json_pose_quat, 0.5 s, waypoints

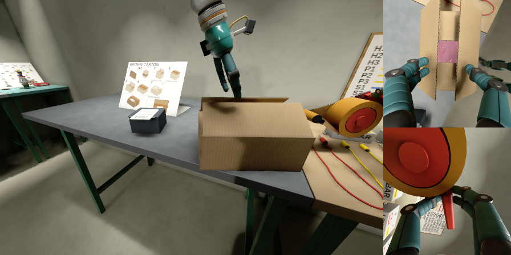R 571 -500 171, 99 -14 7, 0 42 91, 16, tips 0 -17 145, 12 15 146, -12 16 146. L 573 -97 196, 5 -40 -92, -100 0 -6, 71, tips 0 44 146, 12 -43 147, -12 -44 147. Base. Head 2 25. Camera 200 2 257, 90 3 -43, 3 -100 0
{"right": {"position": [0.571, -0.500, 0.171], "rotation": [0.640, 0.407, 0.549, 0.352], "gripper": 0.016, "thumb": [0.000, -0.017, 0.145], "index": [0.012, 0.015, 0.146], "middle": [-0.012, 0.016, 0.146]}, "left": {"position": [0.573, -0.097, 0.196], "rotation": [0.124, 0.689, -0.695, 0.164], "gripper": 0.071, "thumb": [0.000, 0.044, 0.146], "index": [0.012, -0.043, 0.147], "middle": [-0.012, -0.044, 0.147]}, "base": [0.000, 0.000, 0.000], "head": [0.029, 0.444]}

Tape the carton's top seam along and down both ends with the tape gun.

{"right": {"position": [0.571, -0.483, 0.131], "rotation": [0.639, 0.409, 0.548, 0.353], "gripper": 0.001, "thumb": [0.000, 0.009, 0.132], "index": [0.012, -0.004, 0.138], "middle": [-0.012, -0.004, 0.138]}, "left": {"position": [0.573, -0.097, 0.197], "rotation": [0.123, 0.689, -0.695, 0.165], "gripper": 0.079, "thumb": [0.000, 0.049, 0.146], "index": [0.012, -0.048, 0.147], "middle": [-0.012, -0.047, 0.146]}, "base": [0.001, 0.000, 0.001]}
